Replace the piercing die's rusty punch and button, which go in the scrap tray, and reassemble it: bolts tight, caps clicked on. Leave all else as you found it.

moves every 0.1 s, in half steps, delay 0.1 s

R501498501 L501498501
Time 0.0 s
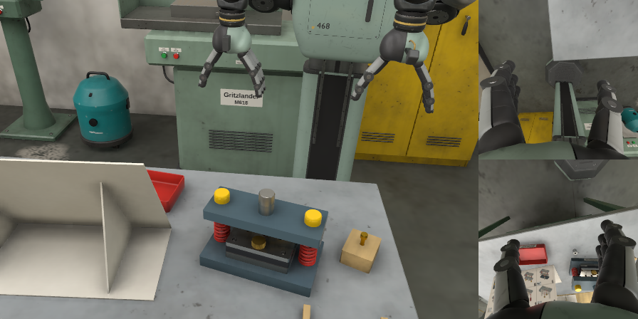C532 R498594496500600500597500477126t500425645i523574647m500574647r477574647e455502555 L586586462501600500403501523126t500576645i523426647m500426647r477426647e654497486

B503499499
B512496495
B525492490
B536488486
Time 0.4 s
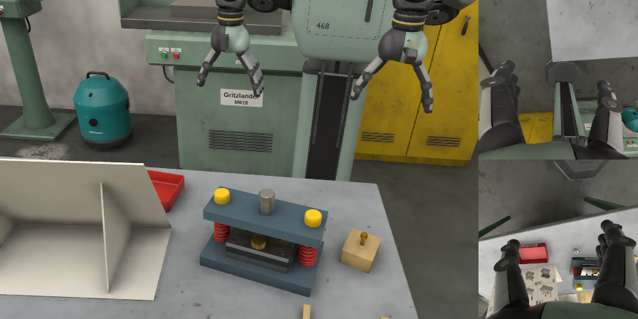C532 R495593493500600499597500476126t500425645i523574647m500574647r477574647e452502552 L582585458500600499403500525126t500576645i523426647m500426647r477426647e650497481

B544485484
B548483482
B548483481
B546484482
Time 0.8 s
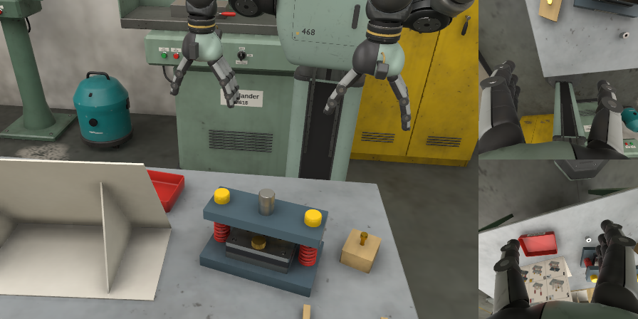C532 R478594479500600500596500470126t500425645i523574647m500574647r477574647e439502541 L562586439501600500405501530126t500576645i523426647m500426647r477426647e633497460

B540486484
B531489488
B521493492
L506498505
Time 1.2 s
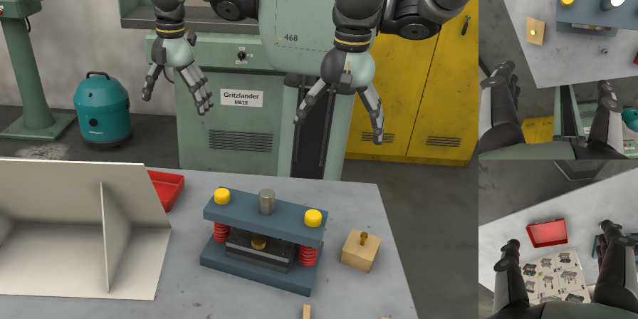C532 R465594471500600500594500467126t500425645i523574647m500574647r477574647e429502535 L548586427501600500406501533126t500576645i523426647m500426647r477426647e620497446

hold
hold
hold
hold
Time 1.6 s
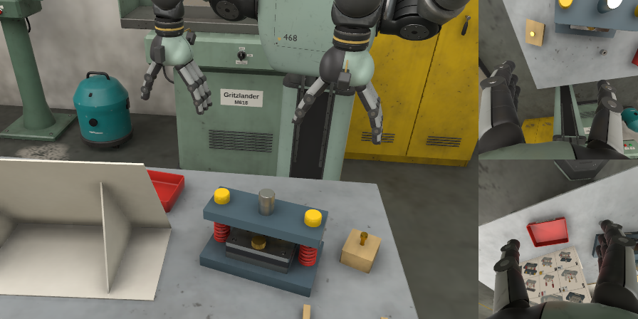C532 R466593472500600499594500467126t500425645i523574647m500574647r477574647e429502534 L550585429500600500406501533126t500576645i523426647m500426647r477426647e620497445

hold
R500500500
hold
hold
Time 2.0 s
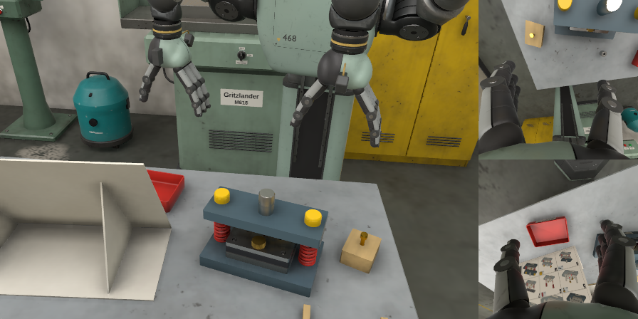C532 R466594471500600500594500467126t500425645i523574647m500574647r477574647e429502534 L549586428501600500406501533126t500576645i523426647m500426647r477426647e620497445

hold
hold
hold
R497498503500502500500
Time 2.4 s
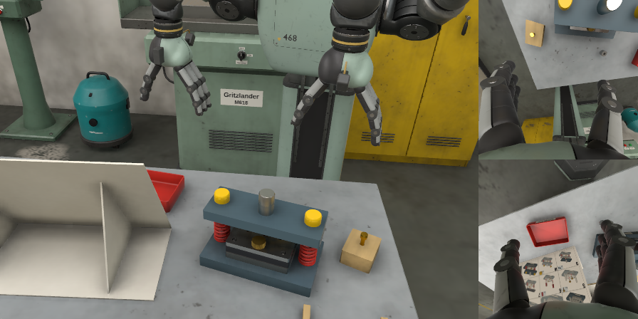C532 R466594471500600500594500467126t500425645i523574647m500574647r477574647e429502534 L549586428501600500406501533126t500576645i523426647m500426647r477426647e620497445

R493494505
R489492506499504499500
R485490508499506499500e498498517
R481488509499506499500e500494521
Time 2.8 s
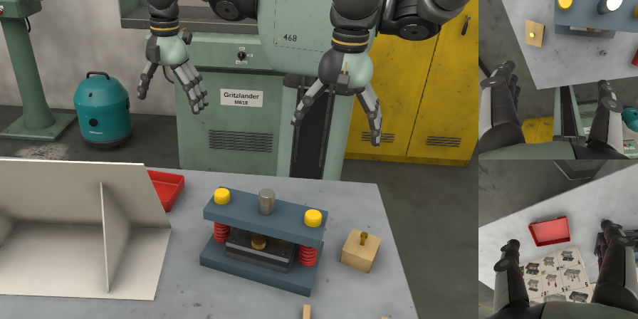C532 R463593472501600499593499464126t500425645i523574647m500574647r477574647e428502537 L549586428501600500406501533126t500576645i523426647m500426647r477426647e620497445

R479486511499508499500e497498524
R477486514497510497500e494502530
R474486514497510497500e495502533
R472486516497510497500e493502534
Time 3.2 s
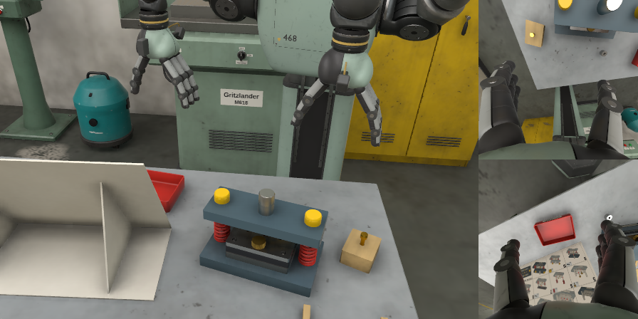C532 R457590474503600497591496458126t500425645i523574647m500574647r477574647e427502545 L549586428501600500406501533126t500576645i523426647m500426647r477426647e620497445

R471484520497512494500e492506539
R471484520497512492500e492510544
R473486521497512492500e492512544
R473486524495512490500e492516547
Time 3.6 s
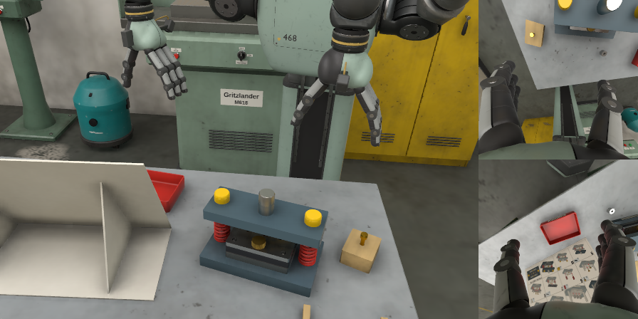C532 R451587478508600494586490450126t500425645i523574647m500574647r477574647e425505555 L549586428501600500406501533126t500576645i523426647m500426647r477426647e620497445

R476486524494512489500e491520549
R479488524495512488500e491524549
R481492524494510486500e491528546
R487494523493510483500e490534544
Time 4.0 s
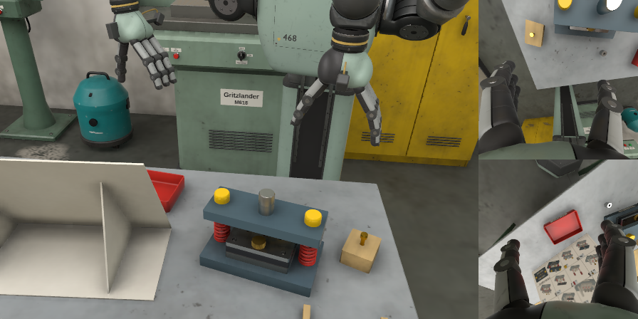C532 R445585483517598488580479444126t500425645i523574647m500574647r477574647e423511567 L549586428501600500406501533126t500576645i523426647m500426647r477426647e620497445

R493496520493508481500e489540542
R497498519492506479500e491544540
R502500515492504479500e489548533
R509500511490502478500e489552527
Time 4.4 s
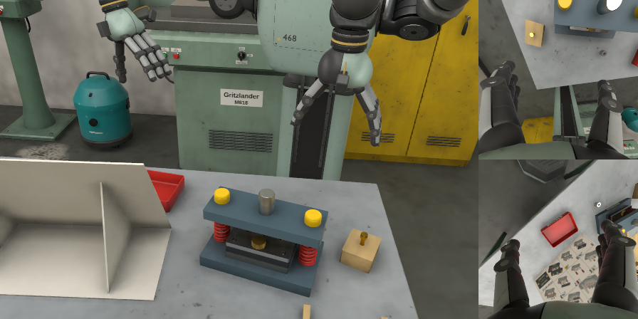C532 R444584487531593481573464441126t500425645i523574647m500574647r477574647e420522576 L549586428501600500406501533126t500576645i523426647m500426647r477426647e620497445

R516502506492500476500e487556520
R521502503492498476500e488556513
R527502500490494475500e489558506
R532502494490490475500e486560498
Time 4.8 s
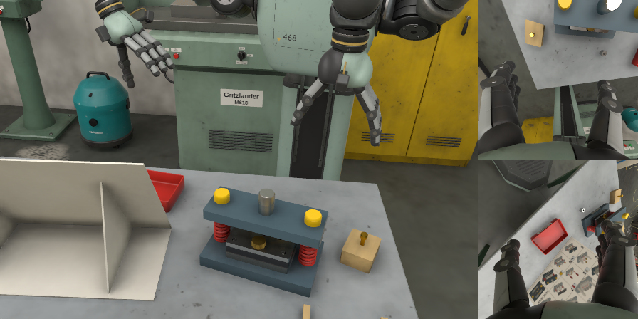C532 R448585487548584475565447446126t500425645i523574647m500574647r477574647e417535580 L549586428501600500406501533126t500576645i523426647m500426647r477426647e620497445

R539500490490488475500e484562488
R543498488490486475500e486560479
R550494486490482475500
R554492484490480478500e488560460
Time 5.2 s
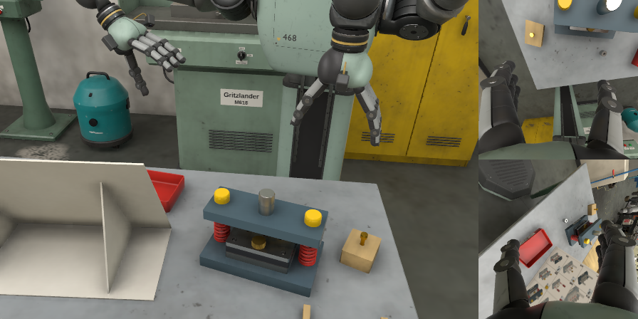C532 R457585484566572476559432457126t500425645i523574647m500574647r477574647e414547575 L549586428501600500406501533126t500576645i523426647m500426647r477426647e620497445

R557488482491478481500e486550453
R560484481491476481500e489544444
R566480481491472483500e487538431
R566482481494470486500e493524427
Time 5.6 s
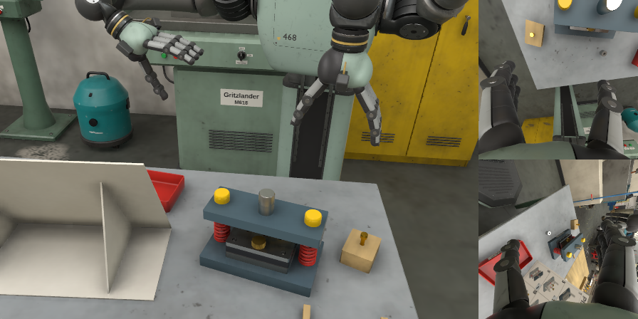C532 R470582480578560484555421472126t500425645i523574647m500574647r477574647e412556564 L549586428501600500406501533126t500576645i523426647m500426647r477426647e620497445

R563480481494472489500e495518425
R561480483493472493500e496506424
R561484483493470496500e500498416
R561488477493472499500e504492415
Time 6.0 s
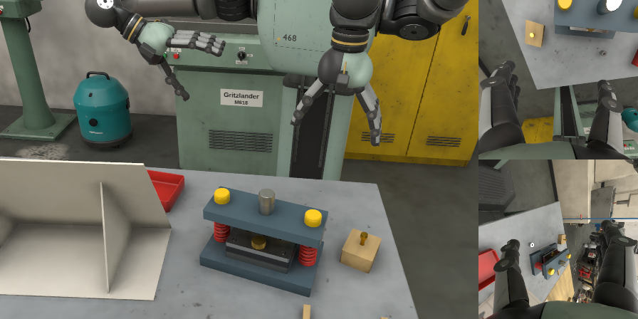C532 R483578476584555500555417489126t500425645i523574647m500574647r477574647e412558548 L549586428501600500406501533126t500576645i523426647m500426647r477426647e620497445

R559498470492474503500e508486413
R559506464492476509500e515474411
R557514460491478513500e518464411
R552522458490480518500e525456415
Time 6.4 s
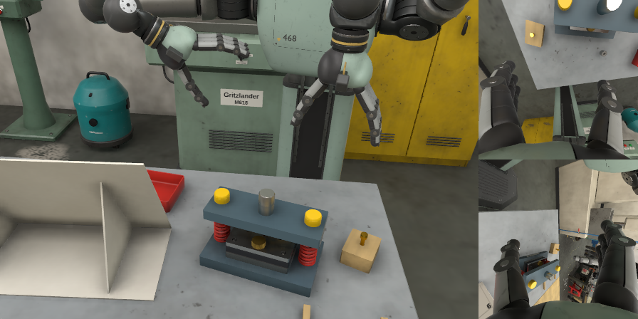C532 R495579468579560512560420504126t500425645i523574647m500574647r477574647e414553529 L549586428501600500406501533126t500576645i523426647m500426647r477426647e620497445

R546528455488482522500e528452418
R540532455489482525500e534446420
R530532457489484527500e537442429
R521532459487486529500e542436438
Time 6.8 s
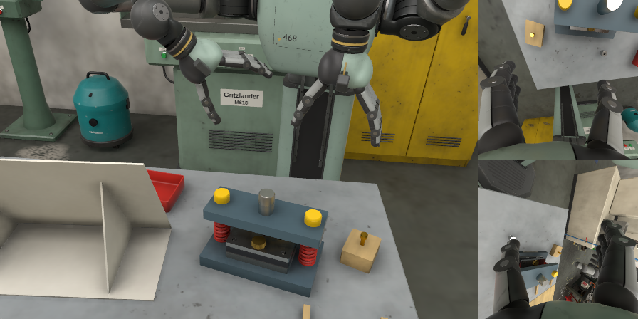C532 R504587458565574517571432519126t500425645i523574647m500574647r477574647e422541512 L549586428501600500406501533126t500576645i523426647m500426647r477426647e620497445

R511532461489490530500e541438448
R501528463487490532500e544438454
R492524464487490532500e546436461
R485522465487492532500e545440468
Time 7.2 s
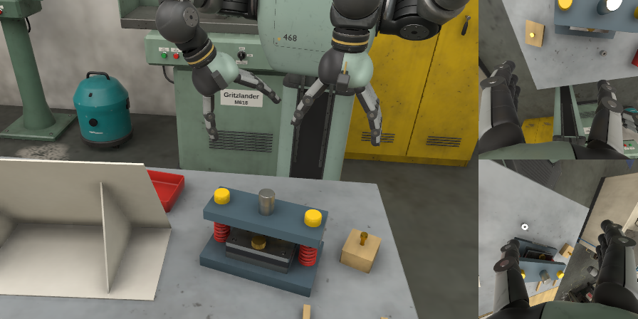C532 R504594449546588515582452531126t500425645i523574647m500574647r477574647e431527502 L549586428501600500406501533126t500576645i523426647m500426647r477426647e620497445

R480516466487494529500e544444475
R476512467489494527500e543448479
R470508470489494527500e543452482
R470502473490496526500e540456485
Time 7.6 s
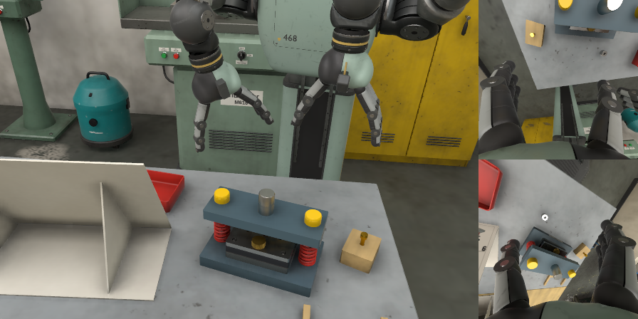C532 R498597442525596510588473538126t500425645i523574647m500574647r477574647e440516498 L549586428501600500406501533126t500576645i523426647m500426647r477426647e620497445

R469498475489496525500e538460488
R470496476490496523500e535464491
R472494480493498520500e531472493
R474492484494500516500e528474496
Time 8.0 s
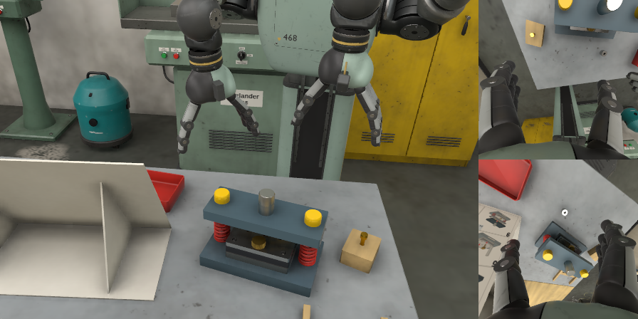C532 R491597436509600504590490542126t500425645i523574647m500574647r477574647e447508497 L549586428501600500406501533126t500576645i523426647m500426647r477426647e620497445

R477492487494498513500
R482492490495498512500
R490494493498500509500
R494496497499500504500
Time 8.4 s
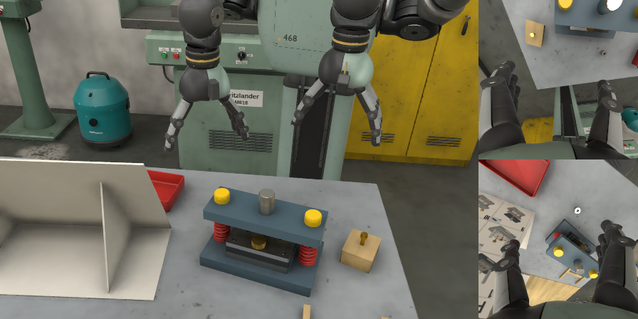C532 R487596433501600501590499543126t500425645i523574647m500574647r477574647e450505496 L549586428501600500406501533126t500576645i523426647m500426647r477426647e620497445

R497498500
hold
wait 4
R502498504
hold
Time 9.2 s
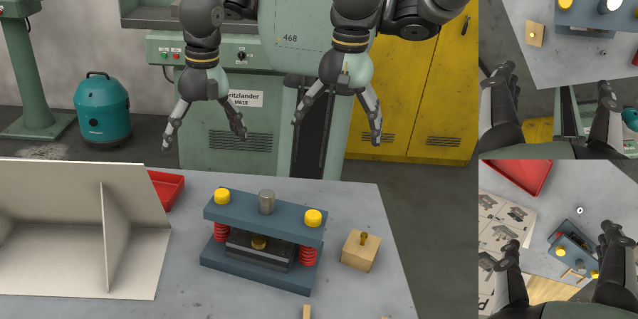C532 R487596433500600500590500543126t500425645i523574647m500574647r477574647e450505496 L549586428501600500406501533126t500576645i523426647m500426647r477426647e620497445

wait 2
R500498503 Lr500499500
Lr500492496
Lr500484492
Lr500481489
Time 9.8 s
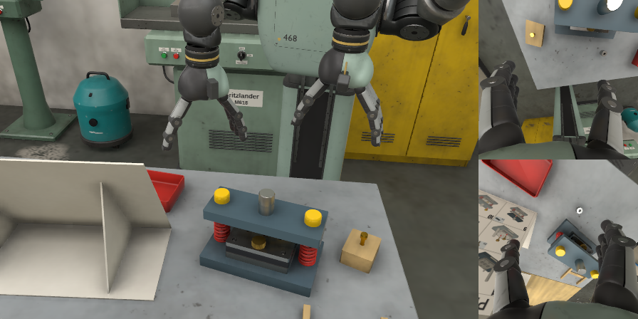C532 R487596433500600500590500543126t500425645i523574647m500574647r477574647e450505497 L549586428501600500406501533126t500576645i523426647m500426647r477419643e620497445

Lr500483489
Lr500487491
Lr500491493
Lr500495496
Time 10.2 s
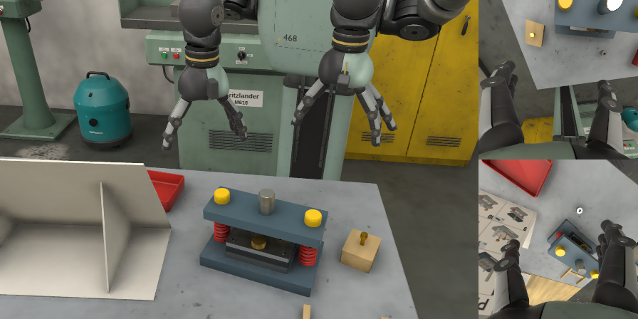C532 R487595433500600500590500543126t500425645i523574647m500574647r477574647e450505497 L549586428501600500406501533126t500576645i523426647m500426647r477399631e620497445

hold
Rr500502499 Lr500497497
Rr500509496 Lr500498498
Rr500514493 Lr500498498
Rr500519489
Rr500515491
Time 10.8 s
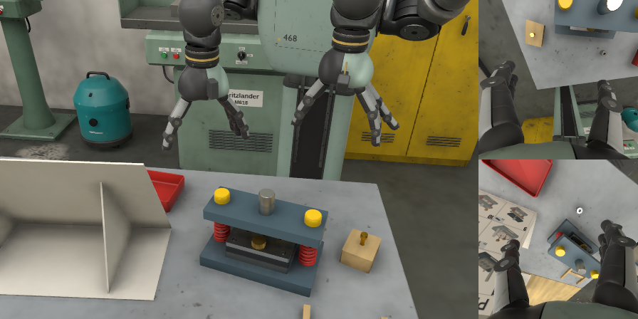C532 R487596433500600500590500543126t500425645i523574647m500574647r477584642e450505497 L549586428501600500406501533126t500576645i523426647m500426647r477399631e620497445

Rr500513491
Rr500509493
Rr500507494
hold
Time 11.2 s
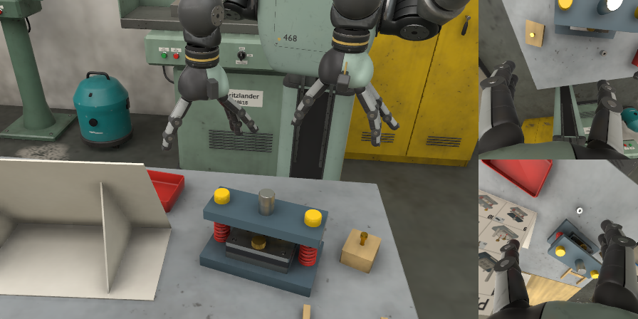C532 R487596433500600500590500543126t500424645i523574647m500574647r477600632e450505497 L549586428501600500406501533126t500576645i523426647m500426647r477399631e620497445

R504502496499492501500t500503500i500497500m500497500r500502498 L498504496500490500500t500497500i500503500m500503500r500498498
R512510481499478501500t500507500i500494500m500494500e525498482 L491512483500470500500t500494500i500507500m500507500
R521518465500462500500t500509500i500491500m500491500 L486522468500450500500t500491500i500509500m500509500
R526524451500448500500t500510500i500490500m500490500 L482530457500436500500t500490500i500510500m500510500e468520482
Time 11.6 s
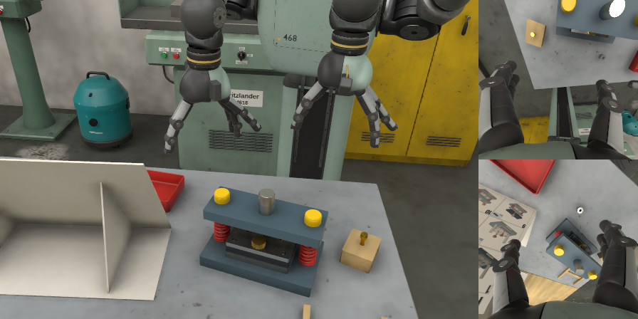C532 R488597430500600500585500553122t500429645i523569647m500569647r477602629e455504493 L548588425501600500402501519122t500571645i523431647m500431647r477400631e617500443

R530528443500438500500t500510500i500490500m500490500 L478534450500426500500t500490500i500510500m500510500e461514486
R533528443500434500500t500508500i500490500m500490500 L475534450499422501500t500492500i500511500m500511500e459522482
R530526449500440500500t500506499i500489499m500489499 L476534452499422501500t500494500i500511500m500511500e463534475
R525522458499452499500t500506499i500489499m500489499 L478534453499422501500t500494500i500511500m500511500e463540475
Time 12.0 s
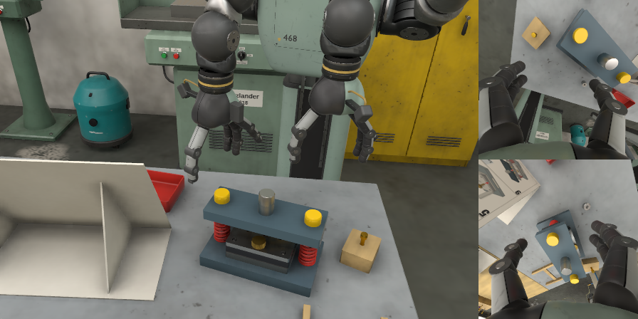C532 R495604418500600501553500585098t500440646i523556647m500556647r477602629e468507484 L543595414500600500407501464098t500560646i523444647m500444647r477400631e610504439

R517514472499466499500t500506500i500489500m500489500 L478534453500422500500t500494499i500511500m500511500
R507504490t500508500i500490500m500490500 L476534452500422500500t500493499i500511500m500511500
Rt500509500i500489500m500489500 L477532457497428500500t500492499i500511500m500511500
Rt500509500i500489500m500489500 L481526464497438500500t500491500i500512500m500512500
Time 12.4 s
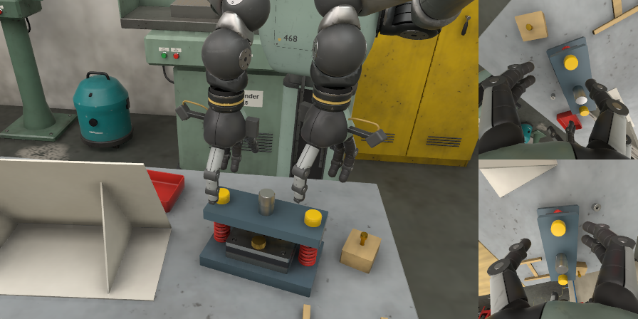C532 R498606412500600501534499594078t500447645i523543646m500543646r477602629e472509481 L538603403500600501443501418078t500553645i523458647m500458647r477400631e602513434

R500498503t500510499i500490500m500490500 L487518475500458500500t500490500i500506500m500506500
Rt500510499i500495500m500495500 L495508488500478500500t500490500i500505500m500505500
Rt500509500i500496500m500496500 Lt500490500i500504500m500504500
Rt500510500 Lt500490500
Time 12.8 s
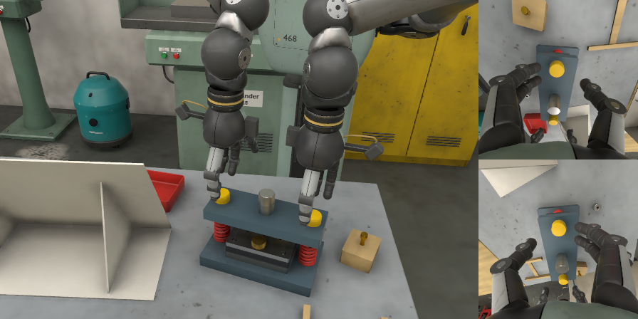C532 R498606412500600500535500594058t500457645i523533646m500533646r477602629e472509481 L535607398500600501466501406059t500543645i523466647m500466647r477400631e599517433

Rt500503500i500497500m500497500 Lt500497499i500503499m500503499
Rt500517497i500486497m500486497r500498502 Lt500484497i500514497m500514497r500500499
Rt500502500i500499500m500499500r500501500 L500498503t500498500i500501500m500501500r500497498
R497500503t500501500i500502500m500502500 L499496504t500499500
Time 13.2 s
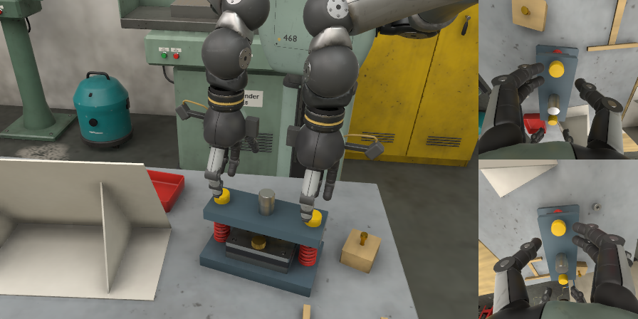C532 R498606412500600500535500594039t500468644i523525645m500525645r477602629e471509481 L535607398500600500466500406040t500532644i523475645m500475645r477401633e599517433

Rt500498501i500506501m500506501 Lt500501501i500494501m500494501r500497498
Lr500497497
hold
Li500499500m500499500
